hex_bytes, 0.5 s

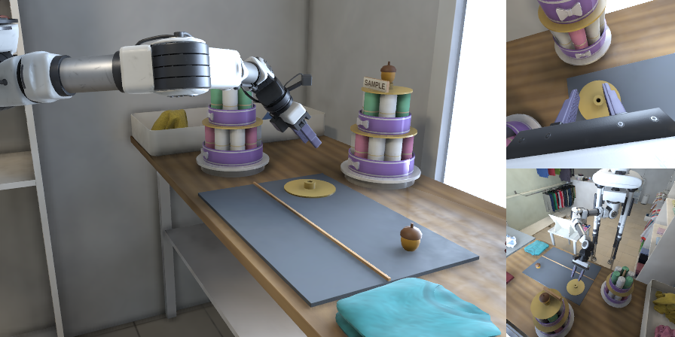R 143 312 1194, 61 75 26, 41 -1 -91, 44. Base. Camera 449, 0 31 95, 100 0 0

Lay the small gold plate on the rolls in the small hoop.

5DF815A7280C8037F49AB800800800
